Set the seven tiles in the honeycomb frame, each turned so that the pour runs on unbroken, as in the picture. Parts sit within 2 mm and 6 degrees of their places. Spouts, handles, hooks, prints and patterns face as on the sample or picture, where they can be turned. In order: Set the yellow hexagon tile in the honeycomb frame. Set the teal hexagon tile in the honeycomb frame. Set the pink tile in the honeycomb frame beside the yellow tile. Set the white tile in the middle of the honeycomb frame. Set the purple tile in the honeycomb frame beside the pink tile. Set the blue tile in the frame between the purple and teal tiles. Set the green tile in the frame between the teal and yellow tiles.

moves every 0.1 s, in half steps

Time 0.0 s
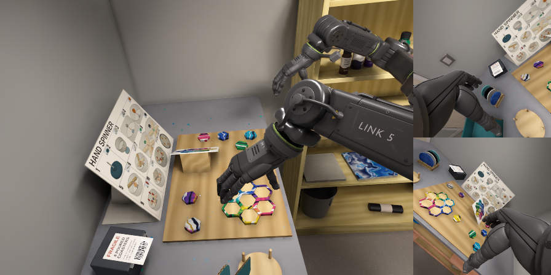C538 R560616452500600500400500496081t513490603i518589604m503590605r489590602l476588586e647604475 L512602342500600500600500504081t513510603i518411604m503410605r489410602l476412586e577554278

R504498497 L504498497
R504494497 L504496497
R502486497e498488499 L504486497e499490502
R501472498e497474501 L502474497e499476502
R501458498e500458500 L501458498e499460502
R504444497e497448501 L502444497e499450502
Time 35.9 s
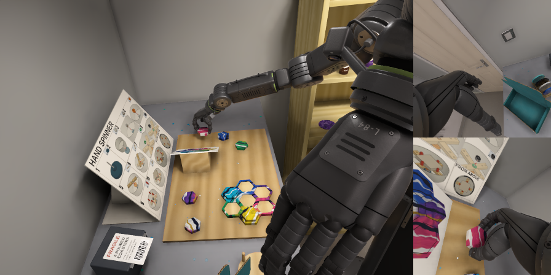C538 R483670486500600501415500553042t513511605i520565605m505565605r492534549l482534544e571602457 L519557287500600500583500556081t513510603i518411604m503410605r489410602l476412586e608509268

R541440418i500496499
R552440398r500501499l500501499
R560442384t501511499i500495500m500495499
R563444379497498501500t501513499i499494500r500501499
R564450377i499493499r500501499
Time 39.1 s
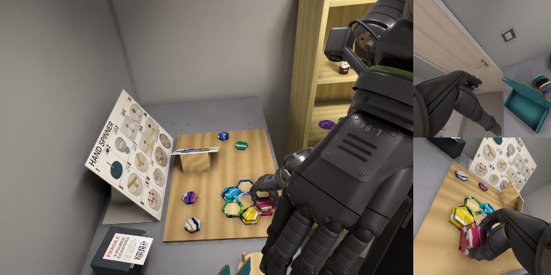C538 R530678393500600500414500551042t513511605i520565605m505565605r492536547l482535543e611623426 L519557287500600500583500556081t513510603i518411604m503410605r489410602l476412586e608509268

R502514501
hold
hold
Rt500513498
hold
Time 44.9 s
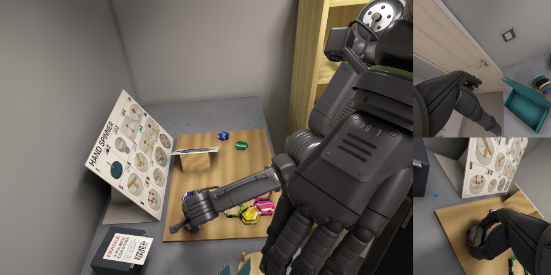C538 R473681381500600500463500593041t513512605i520566605m505566605r492534552l483533547e553616378 L519557287500600500583500556081t513510603i518411604m503410605r489410602l476412586e608509268

R502474501t501514498i500491499m500492498r500500498l500500498
R503466502
R505466503500498500500i500493500m500494499r500500498l500500498
R508468502500492500500t500513498r500500498e517512507
R518474505500480500500t500512498i499494499r500500498l500501498e530524521
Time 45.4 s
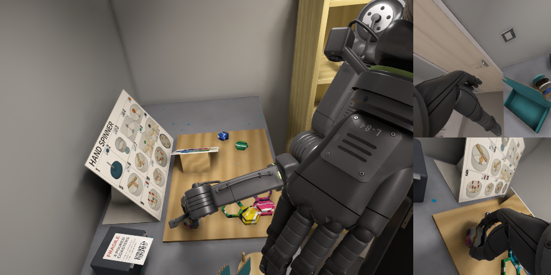C538 R474675381500600500461500592041t512512604i520566606m506566605r492534549l482533545e556617378 L519557287500600500583500556081t513510603i518411604m503410605r489410602l476412586e608509268

R526480510500466500500t501511499m499495499e550534534
R537484516500456500500t501510499i499495499r499501499e565542548
R545488518500450500500l500501499e572542556
R550490521500448500500t501512499r500501499
R553492520500446500500t501513499i500494500r500501499
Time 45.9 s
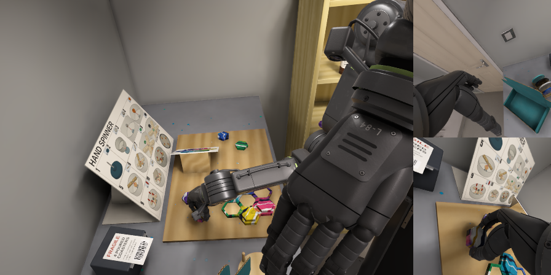C538 R481672384500600500435500576042t513511604i520566605m505566605r492534548l482535543e568625387 L519557287500600500583500556081t513510603i518411604m503410605r489410602l476412586e608509268

R552492522502446501500m500494499r500501499e572528572
R552494522500446500500i500493499l500501500e568522579
R554496523500446500500t501512498r500501499e563516583
R554498523500448500500t501511499i499494499m500495499e560508581
R554498523500448500500t501510499e553502594
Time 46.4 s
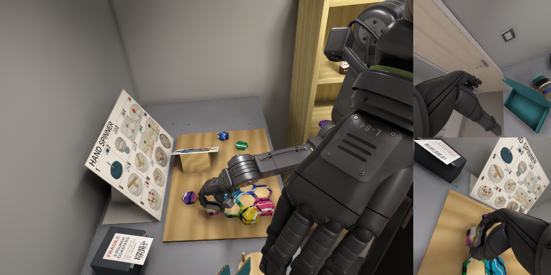C538 R491672389500600500412500547042t513511605i520565605m505566605r492536547l482535543e582629403 L519557287500600500583500556081t513510603i518411604m503410605r489410602l476412586e608509268

R552498522500448500500i499495500e541490616
R552498522500446500500t501511499e532480628
R554500523498446499500e530474622
R554500523498448499500e531468609
R554500523498448499500
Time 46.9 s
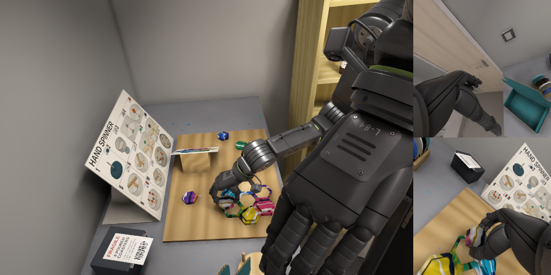C538 R501672393500600501401500512042t513511605i520566606m505566605r492536547l482535543e590626426 L519557287500600500583500556081t513510603i518411604m503410605r489410602l476412586e608509268

R554500523498448499500
R554500523500446500500t500510499i500495499
R552502522500448500500m500496499
R552502522500448500500
R548504520498448499500
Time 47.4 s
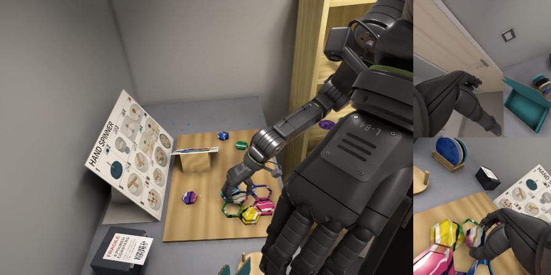C538 R511672398500600501403500475042t513511605i520566605m505566605r492536547l482535543e594617444 L519557287500600500583500556081t513510603i518411604m503410605r489410602l476412586e608509268

R545504518498452499500t501511499m500495499
R535506515498458499500t501512498i499494499
R526508510500470500500
R517512507500480500500
R510518503
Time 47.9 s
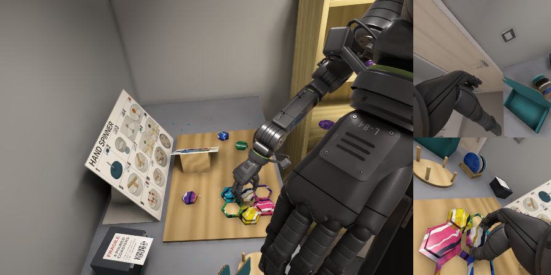C538 R517674400500600500412500453042t513512604i520566605m505566605r492536547l482535543e592607457 L519557287500600500583500556081t513510603i518411604m503410605r489410602l476412586e607509268

R504516500m500494499
hold
hold
hold
hold
R503508499500498500500
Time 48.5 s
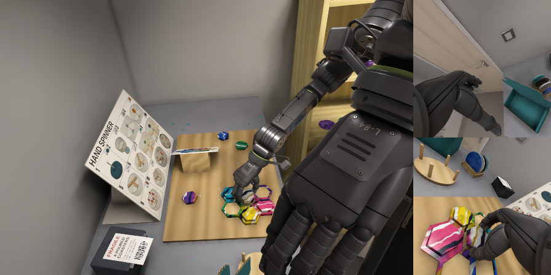C538 R517676400500600500412500452042t513512604i520566605m506566605r492536547l482535543e591607457 L519557287500600500583500556081t513510603i518411604m503410605r489410602l476412586e608509268

R503516499
R503520499
R503518499
hold
hold
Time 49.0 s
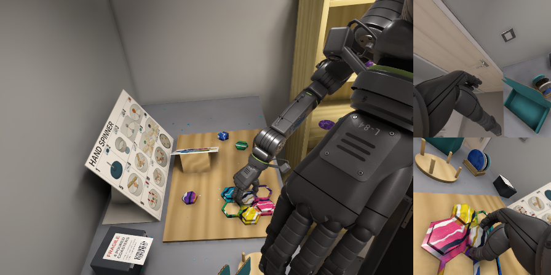C538 R517679400500600500413500451042t513511604i520566605m505566605r492536547l482535543e591607456 L519557287500600500583500556081t513510603i518411604m503410605r489410602l476412586e607509268

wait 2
R502502501
hold
R503498499
R503498499
hold
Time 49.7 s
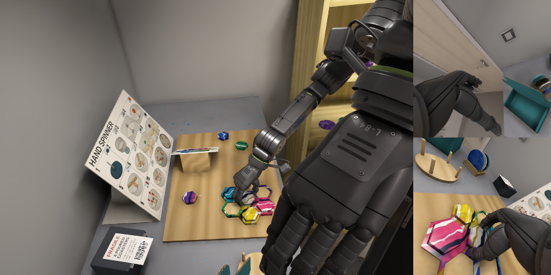C538 R517679400500600500413500451042t513511604i520565605m506565605r492536547l482535543e591607456 L519557287500600500583500556081t513510603i518411604m503410605r489410602l476412586e607509268

hold
R503500499t500508500i500496500m500497500
R502500501500498500500t500501500i500499500m500499500
Rt500499500i500501500m500501500
Rt500499500i500502500m500502500
R503498499t500498500i500502500m500503500
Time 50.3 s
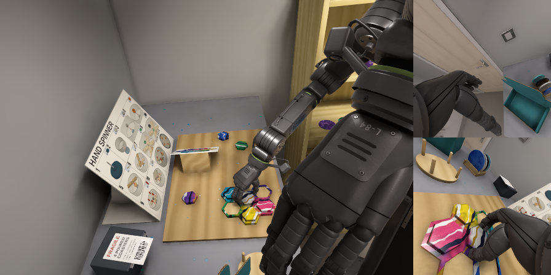C538 R517679400500600500413500450045t513509604i520567605m506566605r492536547l482535543e590607456 L519557287500600500583500556081t513510603i518411604m503410605r489410602l476412586e607509268

R503496499t500498500i500503500m500503500
R503490499t500495500i500507500m500507500r500500501l500499502
R500482500t500496500i500506500r500499503
R493476501r500498506l501498505
R482474504500498500500i500501500r500499504l500499502
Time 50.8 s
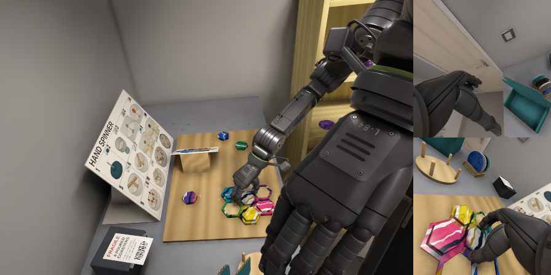C538 R516677400500600500413500450056t513505605i520574605m506574605r492535550l482534545e590606457 L519557287500600500583500556081t513510603i518411604m503410605r489410602l476412586e607509268

R458472506500496500500l501498503
R433472509500492500500r500500502l500499502
R408478513500492500500
R393484516500490500500
R386490516500492500500r500500502l500500501
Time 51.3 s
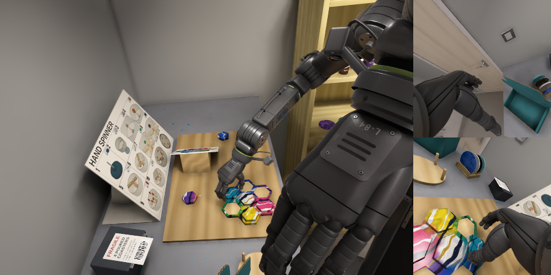C538 R505673402500600500415500447057t513504605i520574605m506574605r492534553l482532549e576602459 L519557287500600500583500556081t513510603i518411604m503410605r489410602l476412586e607509268

R380492518500492500500t500501500
R380496518500492500500
R382500519500492500500
R394504519499492502500
R412506515501492503500
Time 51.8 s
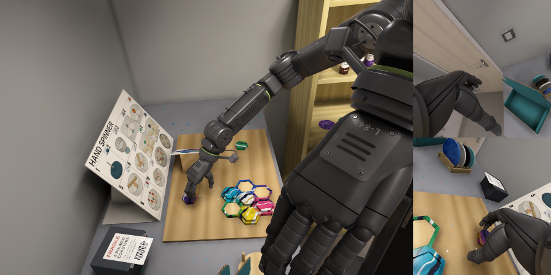C538 R481673405501600500419501442056t513505605i520574605m506574605r492534555l482532549e556598453 L519557287500600500583500556081t513510603i518411604m503410605r489410602l476412586e608509268

R437510511
R459514504501496503500
R478516502
R493518501500498500500
R500512500
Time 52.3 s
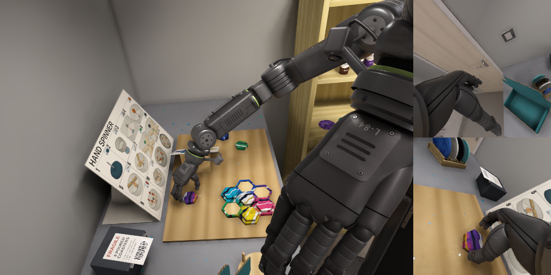C538 R470676406500600500421500439056t513505605i520574605m506574605r492534555l482532549e550600445 L519557287500600500583500556081t513510603i518411604m503410605r489410602l476412586e608509268

hold
hold
hold
hold
R502506501
R501514503
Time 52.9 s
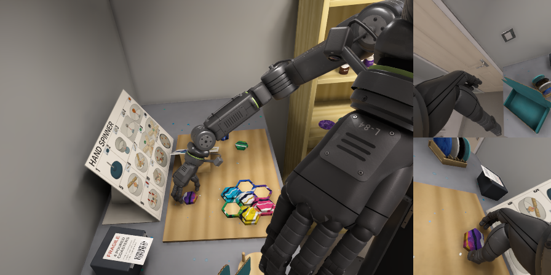C538 R469678407501600500421501439056t513505605i520574605m506574605r492534555l482532549e549601444 L519557287500600500583500556081t513510603i518411604m503410605r489410602l476412586e608509268

R502518501
R502518501
hold
hold
hold
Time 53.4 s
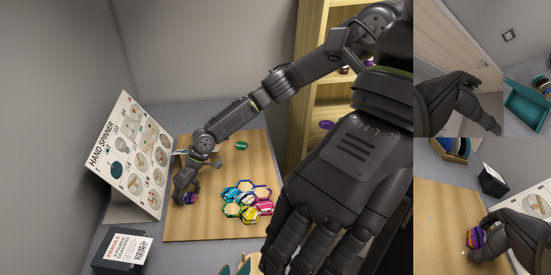C538 R469681407501600500421501439056t513505605i520574605m506574605r492534555l482532549e549603442 L519557287500600500583500556081t513510603i518411604m503410605r489410602l476412586e608509268

hold
Rt500503500i500497500m500497500
Rt500505500i500495500m500495500
Ri500495500
Rt500504500i500495500m500495500
Rt500504500i500495500m500495500
Rt500501500i500499500m500499500
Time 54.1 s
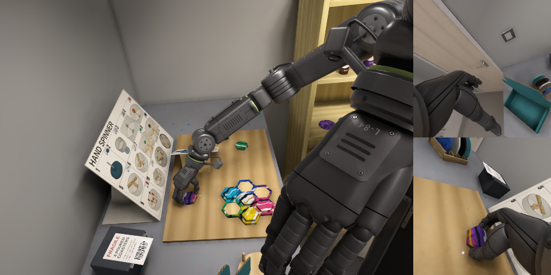C538 R469681407501600500421501438044t513510605i520567605m505567605r492534555l482532549e549603442 L519557287500600500583500556081t513510603i518411604m503410605r489410602l476412586e608509268

Rt500507500i500497500m500498500r500500499
Rt501513498i500495499m500496499r500500497l501501498
Rt501516498i499493499m500494499
R503490499t501514498m500493498
R503480499t501515498i499490499m499491498r500500498l500500498
R504470500r500500498
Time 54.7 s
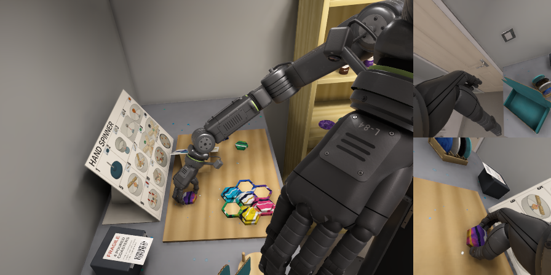C538 R469680407501600500421501438041t513513605i520567605m505567605r492534552l482533547e549602443 L519557287500600500583500556081t513510603i518411604m503410605r489410602l476412586e608509268

R504464500500502500500i500491499r500500498l500500498
R511464501500508500500
R521466500500514500500t501514498i500493499m500494499r500500498l500501498
R539474499500526500500t500513498
R559478496499538502500t500512498i499494499m500495499r500501498l500501498
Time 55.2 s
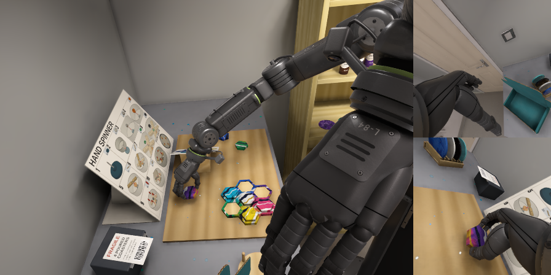C538 R471674407501600500417501444041t513512605i520566605m505566605r492534549l482534544e551599449 L519557287500600500583500556081t513510603i518411604m503410605r489410602l476412586e608509268

R578484495499546502500t500511498e576518536
R589486497499550502500l500501499e595538523
R595488498499550502500t501513498m500494499r499501499
R596490501501552503500
R598494502501552503500t501514498i500493499
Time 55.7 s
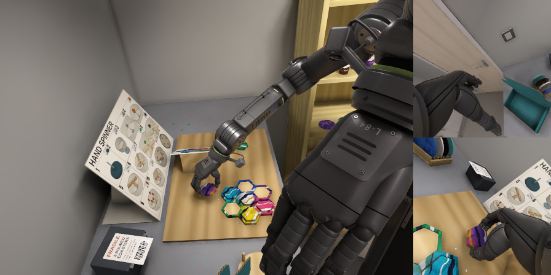C538 R488672407500600500404500473042t512512604i520566605m505566605r491535547l482535543e570605454 L519557287500600500583500556081t513510603i518411604m503410605r489410602l476412586e608509268

R598498502502552501500r500501499
R598500502500552500500
R598502500500552500500
R600502501500552500500
R601502499500552500500
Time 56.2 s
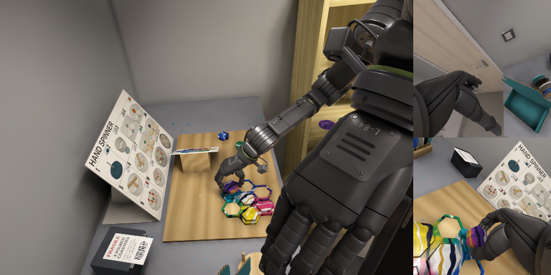C538 R507671407499600500400499508041t512512604i520566605m505566605r492536547l482535543e593614448 L519557287500600500583500556081t513510603i518411604m503410605r489410602l476412586e608509268

R599504498501552498500
R598506497501550498500e595520441
R589508497501548498500t502513499i499494500e581514444
R575510496500544500500e561506456
R557512497500536500500e538502473
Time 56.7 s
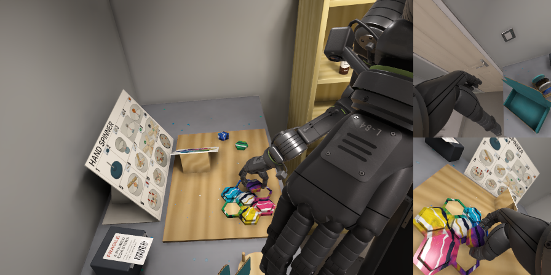C538 R525672407499600500409499541042t513512605i520566605m505566605r492536547l482535543e611618437 L519557287500600500583500556081t513510603i518411604m503410605r489410602l476412586e607509268

R538514498500524500500e518500487
R521516500500514500500t500512498e505502496
R512518500t500511498
R504514500m500495499
hold
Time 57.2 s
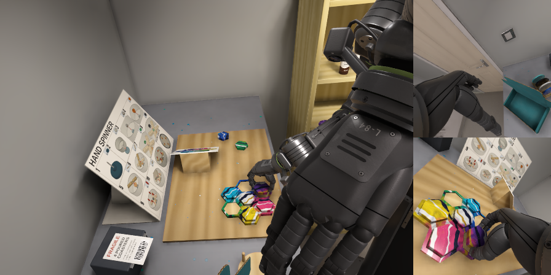C538 R530675407499600500414499552042t513512604i520566606m505566605r492536547l482535543e614618435 L519557287500600500583500556081t513510603i518411604m503410605r489410602l476412586e607509268

Rt501512499
Rm500494499
hold
hold
R503506502500498500500t500512498
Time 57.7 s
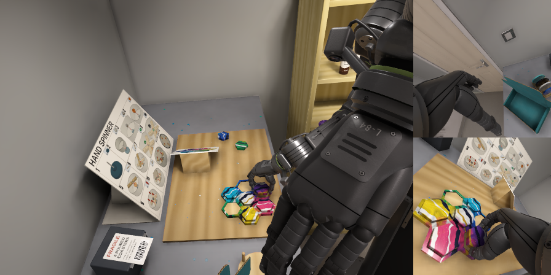C538 R530676407499600500414499552042t513512605i520566606m506566605r492536547l482535543e614618435 L519557287500600500583500556081t513510603i518411604m503410605r489410602l476412586e607509268

R505514503500496500500
R506518501e493496508
R504518500e489496512
hold
hold
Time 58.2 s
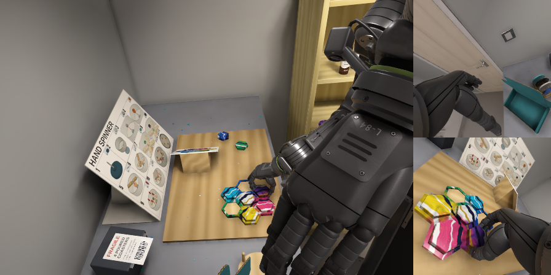C538 R530679407499600500413499550042t512512604i520566606m506566605r492536547l482535543e613618437 L519557287500600500583500556081t513510603i518411604m503410605r489410602l476412586e607509268

hold
Rt501511499i500494499m500495499
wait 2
Rt500506500i500497500m500497500
Rt500501500i499500500m500500501
Rt500499500i500501500m500501500
R502500501t500499500i500502500m500502500
R502498501t500498500i500502500m500503500
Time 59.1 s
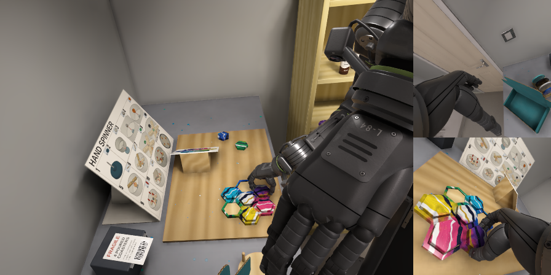C538 R530679407499600500413499550045t513510605i520567605m506567605r492536547l482535543e612618437 L519557287500600500583500556081t513510603i518411604m503410605r489410602l476412586e607509268

R502496501t500497500i500503500m500504500
R502488501t500495500i500506500m500507500r500499503l500498502
R503482504i500505500l500499502
R499476511500502500500m500503500r500498506l500498505
R495474522500506500500t500499500r500500504l500500503
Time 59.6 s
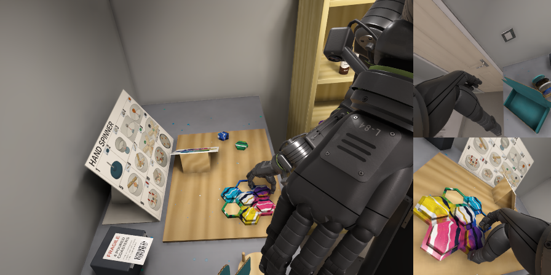C538 R530677408499600500413499550055t512505605i520573605m506574605r492535549l481534545e613617438 L519557287500600500583500556081t513510603i518411604m503410605r489410602l476412586e607509268

R485474547500514500500r500500503
R478474572500520500500r500500502l501500501
R469476597500524500500l501500501e483488530
R464480615499526497500e478486536
R460486624499528497500r500500501l500500501e472486537
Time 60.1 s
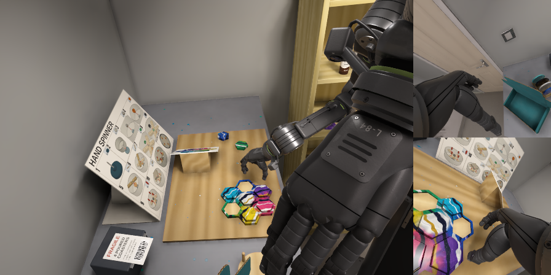C538 R525672422500600500421500561056t512505605i520574605m506574605r492534554l482534548e611615442 L519557287500600500583500556081t513510603i518411604m503410605r489410602l476412586e607509268

R459490628501528498500l500500501e470486534
R460494629500528500500e468488528
R460496629502528501500r500499501l500500501e465488526
R461498627502528501500e460490523
R460500626502528501500e454492520
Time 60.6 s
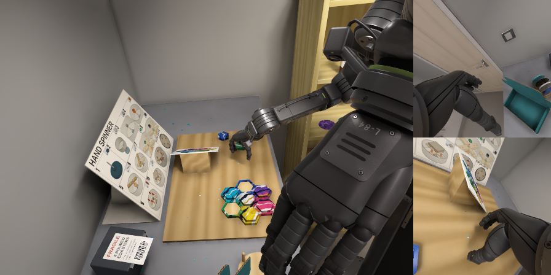C538 R516672448501600499434501575056t512505605i520574605m506574605r492534555l482533550e604612448 L519557287500600500583500556081t513510603i518411604m503410605r489410602l476412586e607509268

R460502626502528501500l500499501e450492520
R459502628502528501500
R460504629502528501500
R462506625502528501500
R466508611502526501500
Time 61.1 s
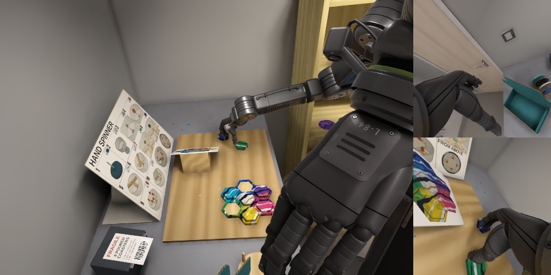C538 R507673473501600499449501586056t512505605i520574605m506574605r492534555l482532550e593611452 L519557287500600500583500556081t513510603i518411604m503410605r489410602l476412586e608509268

R471510594502524501500
R479512571502520501500
R488516546503514499500
R495518525
R499518511
